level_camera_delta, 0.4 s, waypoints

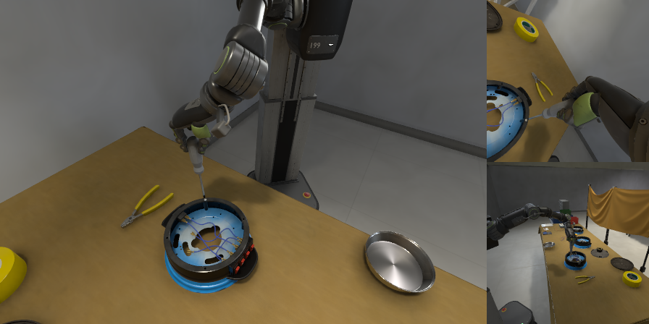R -103 317 413, 4 99 15, -95 -1 32, 18, tips 19 32 113, 25 65 113, 9 66 114, -12 41 61, -26 46 51. Camera 579, 1 66 75, 100 -2 0

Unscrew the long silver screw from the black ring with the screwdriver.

R506498499499500503484t504538479i498481494m497482492r500501499l500500500
